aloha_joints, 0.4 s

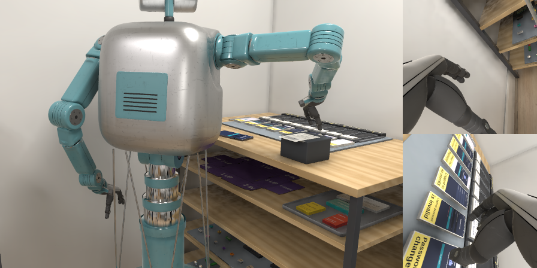R joints 79 112 -99 122 72 -19 -18, 362 -501 904, 23 -28 -93, 86 50 6, 40, tips 15 9 124, 15 85 125, 6 44 74. L joints -41 10 -4 77 17 17 -7, 100 270 532, 14 0 -99, -99 0 -14, 96, tips 15 12 123, 21 -106 124, 4 -106 125. Torso joints 289. Base. Camera -1183 -568 1200, 92 32 -22, 33 -94 1
[-0.714, 0.168, -0.072, 1.350, 0.295, 0.300, -0.118, 1.00, 0.015, 0.012, 0.123, 0.021, -0.106, 0.124, 0.004, -0.106, 0.125, 1.376, 1.961, -1.723, 2.128, 1.252, -0.333, -0.305, 0.42, 0.015, 0.009, 0.124, 0.015, 0.085, 0.125, 0.006, 0.044, 0.074, 0.289, 0.000, 0.000, 0.000]

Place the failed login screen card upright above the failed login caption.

[-0.710, 0.168, -0.074, 1.342, 0.295, 0.302, -0.117, 1.00, 0.015, 0.012, 0.123, 0.021, -0.106, 0.124, 0.004, -0.106, 0.125, 1.321, 1.941, -1.700, 2.149, 1.635, -0.323, -0.909, 0.41, 0.015, 0.009, 0.124, 0.015, 0.085, 0.125, 0.006, 0.044, 0.074, 0.290, 0.000, 0.000, 0.000]
